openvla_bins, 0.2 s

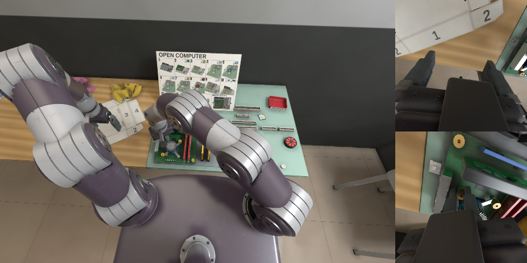R -162 42 847, 0 48 88, 89 -40 22, 15. L -401 -19 758, 0 48 88, 100 5 -2, 94. Base. Camera 807, 0 -48 -88

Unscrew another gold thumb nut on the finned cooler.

128 128 128 128 87 53 0 128 128 128 128 128 128 255 128 128 128
